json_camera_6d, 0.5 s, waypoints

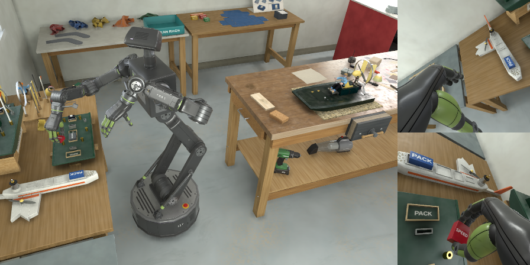R -760 29 1735, -2 79 61, -24 59 -77, 35, tips 15 20 124, 24 70 125, 6 70 125, -10 43 56, -22 41 51. L -350 -20 1374, -1 78 62, 87 -31 40, 96, tips 15 12 123, 21 -106 124, 4 -106 125, -13 -107 122, -28 -104 102. Base. Camera 1231, 1 -78 -62
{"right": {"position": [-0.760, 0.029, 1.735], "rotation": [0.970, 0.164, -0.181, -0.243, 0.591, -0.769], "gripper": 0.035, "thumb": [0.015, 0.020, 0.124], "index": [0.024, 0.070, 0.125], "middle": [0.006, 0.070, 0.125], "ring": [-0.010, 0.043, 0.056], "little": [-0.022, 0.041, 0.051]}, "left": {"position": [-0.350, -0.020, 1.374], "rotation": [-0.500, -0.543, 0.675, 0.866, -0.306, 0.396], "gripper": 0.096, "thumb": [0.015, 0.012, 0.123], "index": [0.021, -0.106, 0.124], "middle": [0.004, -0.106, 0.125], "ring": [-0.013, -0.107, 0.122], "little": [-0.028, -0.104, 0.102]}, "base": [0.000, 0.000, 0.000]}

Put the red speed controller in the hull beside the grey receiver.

{"right": {"position": [-0.760, 0.031, 1.733], "rotation": [0.970, 0.164, -0.180, -0.243, 0.593, -0.767], "gripper": 0.020, "thumb": [0.017, 0.042, 0.119], "index": [0.023, 0.058, 0.123], "middle": [0.006, 0.061, 0.122], "ring": [-0.010, 0.043, 0.056], "little": [-0.021, 0.041, 0.051]}, "left": {"position": [-0.350, -0.017, 1.372], "rotation": [-0.501, -0.544, 0.673, 0.866, -0.307, 0.395], "gripper": 0.096, "thumb": [0.015, 0.012, 0.123], "index": [0.021, -0.106, 0.124], "middle": [0.004, -0.106, 0.125], "ring": [-0.013, -0.107, 0.122], "little": [-0.028, -0.104, 0.102]}, "base": [-0.014, -0.024, 0.000]}
